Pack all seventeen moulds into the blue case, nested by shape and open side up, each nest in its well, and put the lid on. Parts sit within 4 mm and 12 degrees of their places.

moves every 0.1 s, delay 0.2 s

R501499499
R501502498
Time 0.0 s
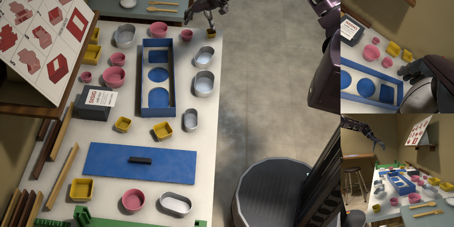C552 R527714513500600500406500535081t513490603i518589604m503590605r489590602l476588586e604667545

R500509498e500509500
R500518499e500518500
R500524499e500524501
R501525499e500524501
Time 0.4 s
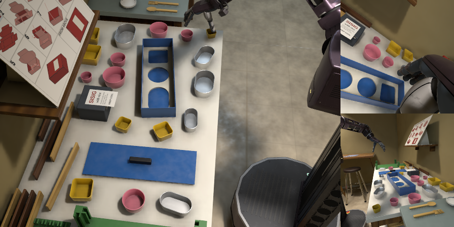C552 R527718513500600500406500535081t513490603i518589604m503590605r489590602l476588586e604671545

R501524498e500523501
R501521498e500521500
R500519499e500521500
R500514499e501519499
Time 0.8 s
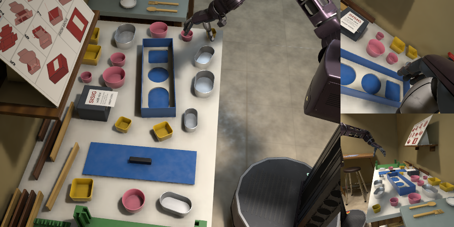C552 R527728513500600500406500535081t513490603i518589604m503590605r489590602l476588586e604680546

R500507499e501511499
R501501498
hold
hold
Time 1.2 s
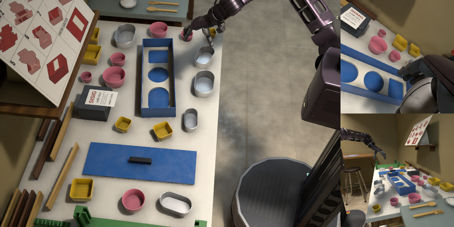C552 R527732513500600500406500535081t513490603i518589604m503590605r489590602l476588586e604685545

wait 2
Rt500498499i500503498m500501499
Rt500491496i500510495m500507497r500504498l500501499
Rt498485492i500517490m500514492r500510495l499506496
Rt500484489i500517488m500516489r500517489l499510492
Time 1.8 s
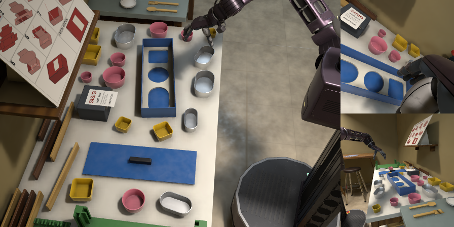C552 R527732513500600500406500535081t513488603i518590604m503590605r489590602l476588586e604685545

Rt500488490i500511491r500516488l498516486
Rt500493493i500506494m500508493
Rr500505495
Rt501499498i500501499l499504495
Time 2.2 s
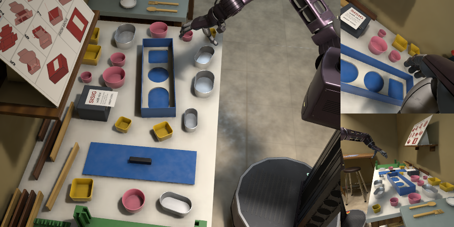C552 R527732513500600500406500535081t512471591i518609591m503607594r489608591l475599577e604685545

Rm500501499
B504496507
B511490520
B519482535
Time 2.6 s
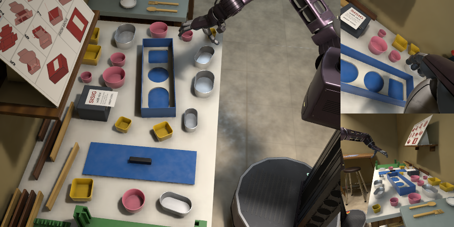C552 R527732513500600500406500535081t513469589i518610590m503610591r489611587l474604571e603685546

B526475548
B533469558
B538466566
B540464571
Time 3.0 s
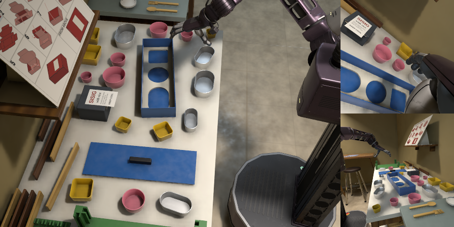C552 R515732509500600500403500524081t513469589i518610590m503610591r489611587l474605571e584685552

B540464571
B539466569
B535468563
B529473553
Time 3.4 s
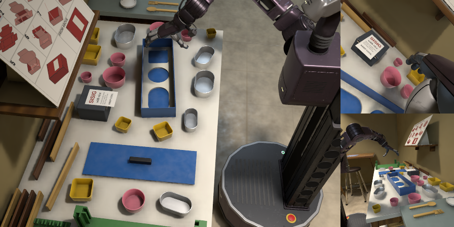C552 R493732500500600500400500503081t513469589i518610590m503610591r489611587l474605571e551685556

B523479542
B516486528
B507493513
hold
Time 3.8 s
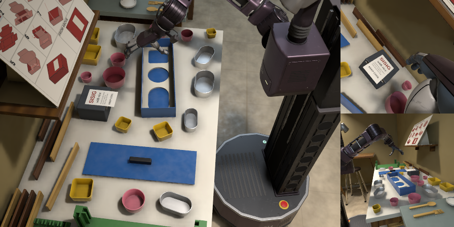C552 R479732491500600500401500488081t513469589i518610590m503610591r489611587l474605571e531685555

hold
hold
hold
hold
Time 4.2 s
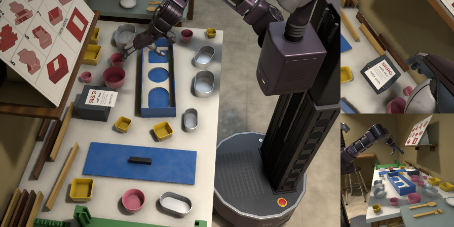C552 R479732489500600500401500486081t513469589i518610590m503610591r489611587l474605571e531685555

hold
hold
R499503501500499500500t500501502i500496503m500497503r500497503l501497504
R495508504500498500500t500508508i500489508m500490508r500490509l502495505
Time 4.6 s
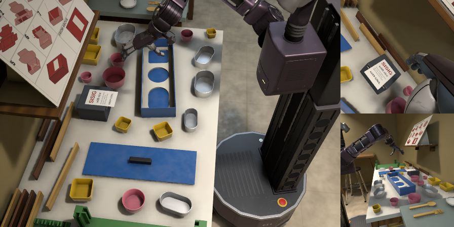C552 R478732490500600500401500486081t513469589i518610590m503610591r489611587l474605571e531685555

R490515510499495501500i500498501m500499500r500494505l501497504
R485522515499493501500t500515509i500493504m500497501r500496503l501498502
R480530519499491501500t500500499i500497503m500496504r500497502l501497503
R476535522498490502500t500497498i500498502m500497503r500497502
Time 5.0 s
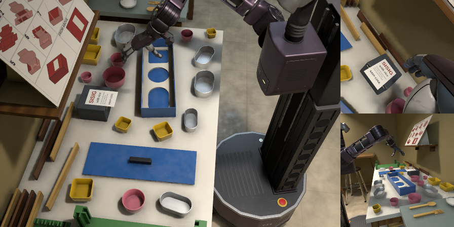C552 R475737493500600499402499481081t513476596i518604594m503606594r489604594l476601575e530691559

R475537523498489502500t500497498i500498502m500496503
R475537524498489502500e498527514
R474537524498489502500t500502502e498527511
R474537524498488502500t500512506i500492504m500495502e496529507
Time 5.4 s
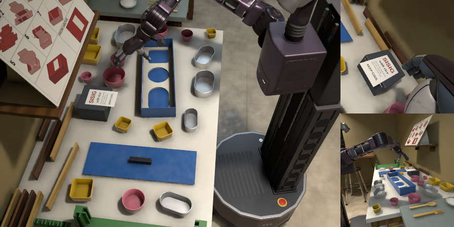C552 R464752502498600496406497467081t513477596i518600597m503601598r489601596l477598578e528703566

R474537524498488501500t500500501i500501500m500500501e496530504
R476535523498489501500t500498499i500502499m500501500
R478533521498490502500
R480529518499491502500
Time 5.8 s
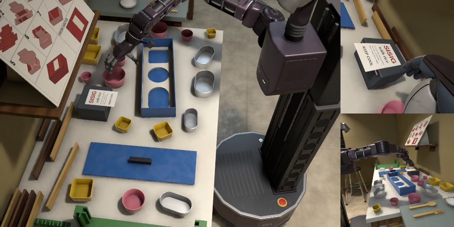C552 R453768513498600493413495451081t513482599i518598599m503599600r489601596l477598578e526715567

R484523514499493501500
R488517511499494501500
R493511507
R496507504500498501500
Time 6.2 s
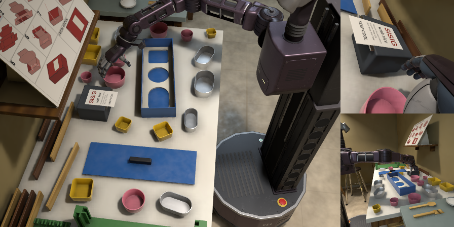C552 R445780520498599490419492442081t513479597i518600598m503600599r489601596l477597578e524727564

hold
hold
R501499499
hold
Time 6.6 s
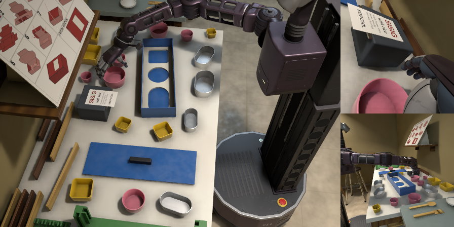C552 R443783522498599489421491439081t513479597i518600598m503600599r489601596l477597578e523729563

R501500500
R501504501
R501508502
R501512501
R501514500500500499500
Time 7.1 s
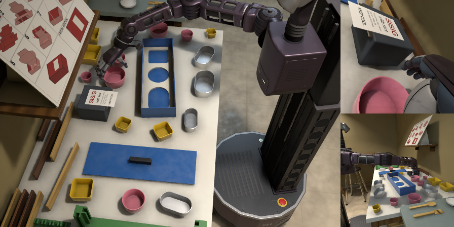C552 R443784523497599489421491439081t513479597i518600598m503600599r489601596l477597578e523731563

R501511499
R501506499
R501502499
hold
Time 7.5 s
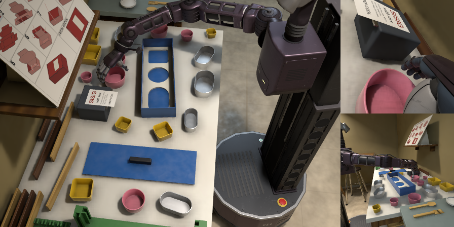C552 R443789523499599489421492439081t513479597i518600598m503600599r489601596l477597578e523734561

hold
hold
hold
R502498499
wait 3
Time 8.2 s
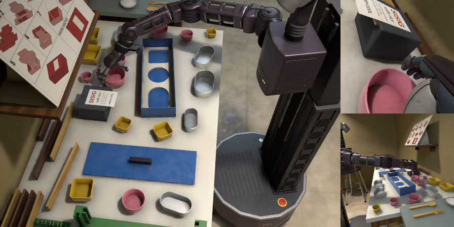C552 R443789523498599489421492439081t513479597i518600598m503600599r489601596l477597578e523734561

Rt500508505i500488507m500488506r500488506l500490508
R501500499t500512506
Ri500486506m500488505r500489505l500490507
Rt500505502i500497501m500494501r500491502l500490505
Rt500514505i499493503m500500499r500497501l500498501
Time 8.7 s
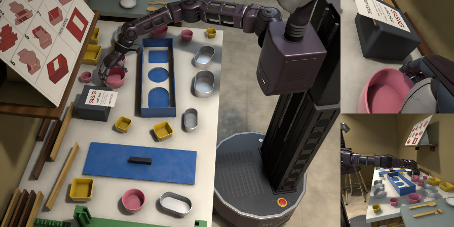C552 R443789523498599489421492439081t513484601i518593603m503591604r489589601l476588586e523734561

R502499499t500525506i499489504m500498500r500497501
R503495500501499500500t500533506i499484505m500495501r500497501
R506489500501498500500i499482505m501493501
R513478501500494500500t499528504m501491501r501495501
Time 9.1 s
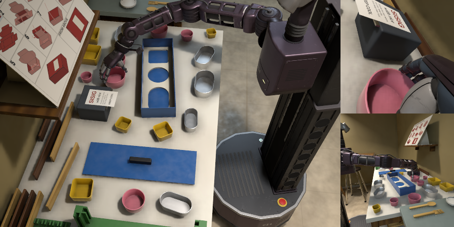C552 R443789523498599490421492439081t513487603i518593602m503592604r489589602l476585587e523733562

R522469502499491500500t499527504r501494501e512481523
R530463504499488500500
R535463505499486499500
R537472505500484499500
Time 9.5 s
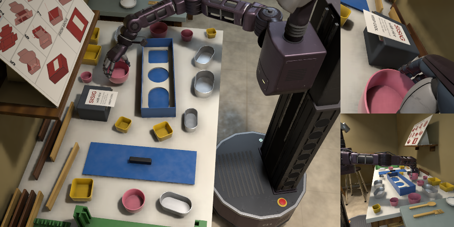C552 R451777524500599489429492430081t513488603i518593603m503592604r489588602l476586587e528726571

R539483505500483499500
R543492506499482499500
R546498506499481499500
R545500506499482499500t498527504r502493502e520501520
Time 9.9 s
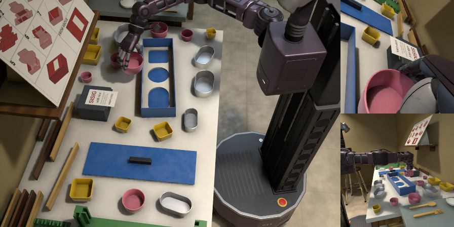C552 R468769526503599489448492415081t513488603i518593603m503592604r489588602l476586587e536724581

R540501505500483499500e517499516
R533503504500486499500
R526505503500489498500
R518505502500493499500t498526504r501494501
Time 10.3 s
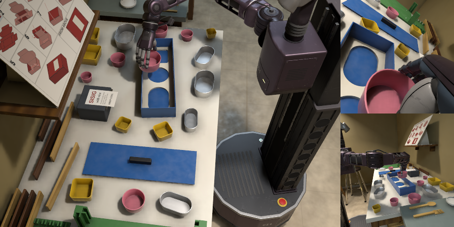C552 R484770529506599490470492405081t513488603i518593603m503592604r489588602l476586587e544724588

R511504501500496499500
R505502500
R502500499500499500500
hold
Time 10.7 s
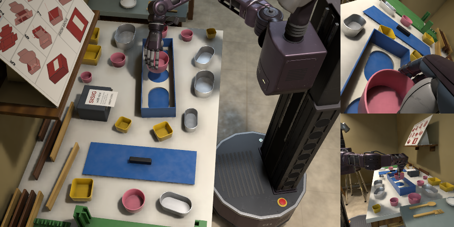C552 R490772530508599490476492403081t512488602i518592603m503592604r489589602l476586587e546725590

hold
R501504500499500498500
R501511500498500497500
R501518500
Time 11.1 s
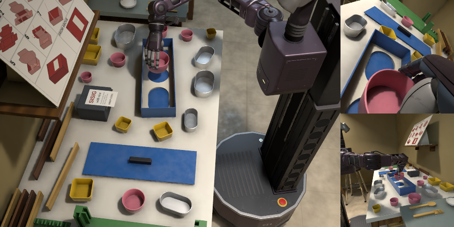C552 R490773530509599489477492403081t512488602i518592603m503592604r489589602l476586587e546726590

R501523500499500499500
R501522500
R501519500
R500515500t500525504i497482504m502491501r501493502
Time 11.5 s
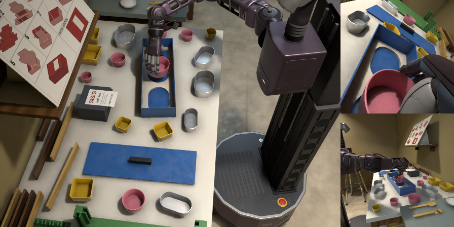C552 R490781530511599487477490403081t512488602i518592603m503592604r489589602l476586587e545729589

R501512499
R501508499
R501505499m501493501r502495501
hold
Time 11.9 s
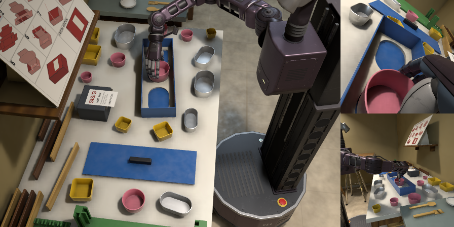C552 R490787530511599487477490403081t513487602i518591603m503591604r489588602l476586587e545732589

hold
hold
Rt499513504i499492503m501496501r501497501
R500498499t500499500i500499500m500499500r500499500
Rt500499500i500502499m500502499r500502500l500502499
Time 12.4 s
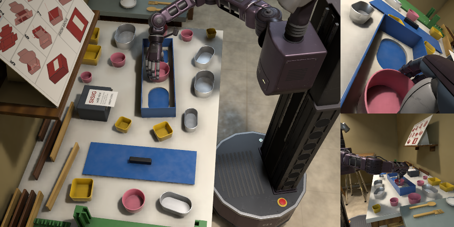C552 R490788530511599488477490403081t513487602i518592603m503591604r489588602l476586587e545732589

R501499499t500498499i500504497m500504497r500504498l500505497
Rt500495497i500511493m500509494r500507497l500507495
Rt500495496i500513491m500507496r500507496
Rt500498498i500506495m500501500
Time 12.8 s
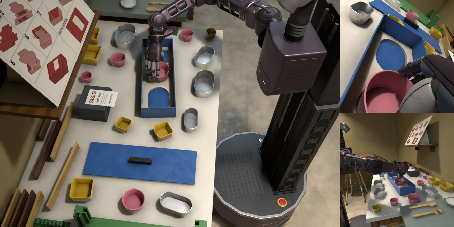C552 R490787530511599488477490403081t513482600i518593603m503594602r489591601l476589585e545732589

Rt500501500i500499500l500502499
Rt500503501i500494502
Rt500503501
R500498499t500503501i500497501m500498501r500499501l500499501
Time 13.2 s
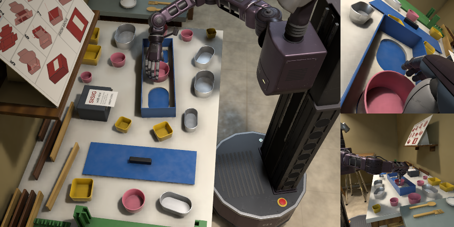C552 R490787530511599488477490403081t513480598i518599599m503597601r489597598l476594581e545732589

R500493500t500503501i500497501m500499500
R501486502t500498499i500501500m500499501e501491502
R501481508501502500500t500501500i500501499
R501480518501504501500t500509503i500496501m500497501
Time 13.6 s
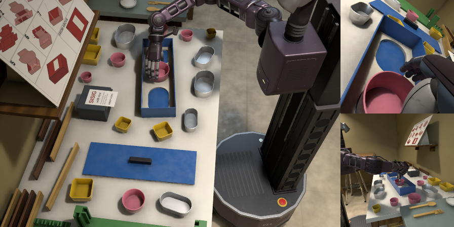C552 R490786531511599488477490403081t513484600i518595600m503596601r489596599l476593582e545730589

R500485532501506502500t500520505i500491503m500494501
R500490544501508502500t500497499i500503499m500501500
R500493552501509502500t500497500i500504499m500501500
R500494555502510502500t500489497i500504499m500503499
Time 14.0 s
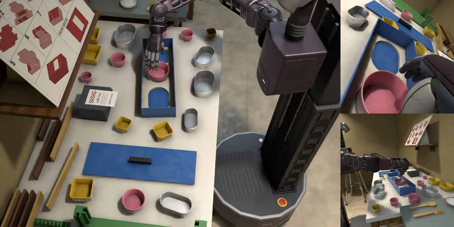C552 R490779541509599488470491405081t513495603i518590602m503592603r489596599l476593582e552727594

R500496556502510502500
R500499556502510502500m500501500
R500501556502510502500
R499502555503510502500
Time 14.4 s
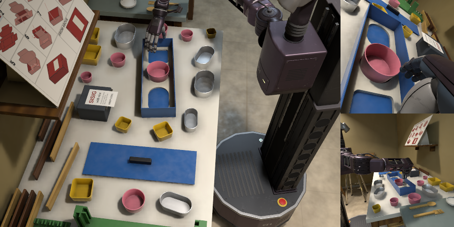C552 R489777565504599489457492410081t513484600i518595601m503595602r489596599l476593582e561727599

R499503550503509502500
R500503544502508502500
R500505536502507502500
R500506526502505501500
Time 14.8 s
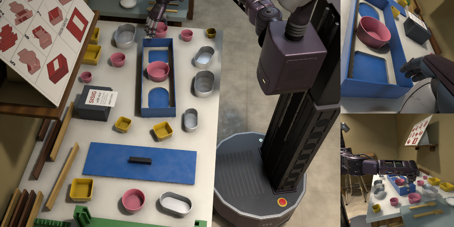C552 R489778587500600491445493417081t513483600i518595601m503595602r489596599l476593582e564727600

R500505516502503500500
R500503509501502500500
R500501503
hold
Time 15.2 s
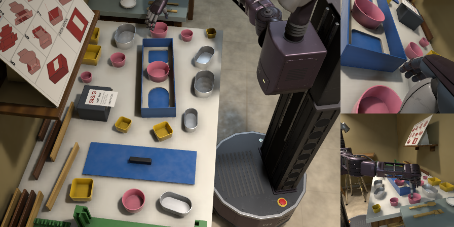C552 R489780598498600493440494420081t513483600i518595601m503595602r489596599l476593582e563728599

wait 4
R500500499
hold
hold
R501505499500500501500
R501511499
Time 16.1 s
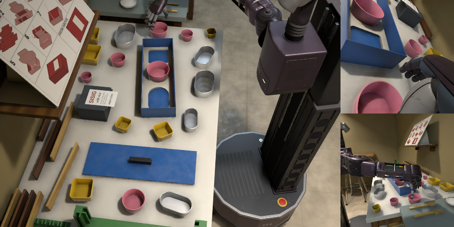C552 R488781599498600493439494421081t513483600i518595601m503595602r489596599l476593582e562728599

R501516499
R500516499
R501512499
R501507498
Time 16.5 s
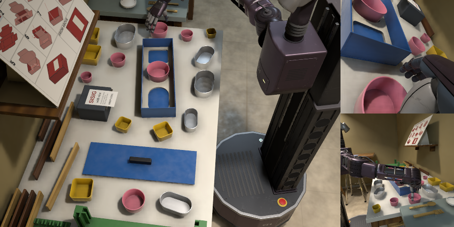C552 R488787599497600493439493421081t513483600i518595601m503595602r489596599l476593582e562730599

R501503499
R500501499
hold
hold
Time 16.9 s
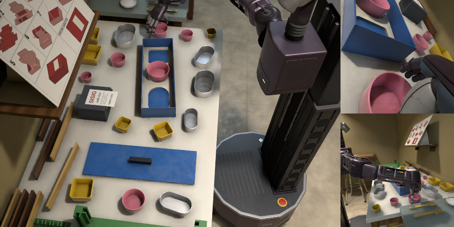C552 R488789599497600493439493421081t513483600i518595601m503595602r489596599l476593582e561731599

Rt500504502i500495503m500494503r500494503l500492505
R501500499t500511505i500489505m500488503r500488503l501487508
Rt500511504i500488504m500488502r500488502
Rt500510503i500489502m500489501r500489501
Rt500504501i500500501m500497500r500496500l500499500
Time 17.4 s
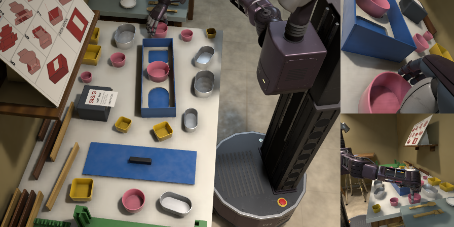C552 R489789599497600493439493421081t513490603i518587605m503586605r489585602l477582589e561731599

Rt500515503i500498501m500496500l500501499
R501494498t500526504i499492502m500494500r500498500
R500488495t500528504i499488503m500491501r500496501
R500479489500499500500t499529503i499484503m501486500r501494501l500499501
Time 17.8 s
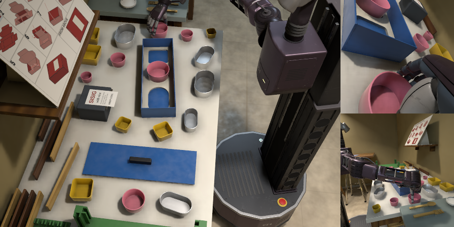C552 R489789598497600493439493421081t514492604i518587605m503586605r489583602l477581589e562730599

R501472482i499483503m501485500l500497502
R501466476500498500500r501494501
R501465470500498500500t498529503r501495501
R501472465500498500500
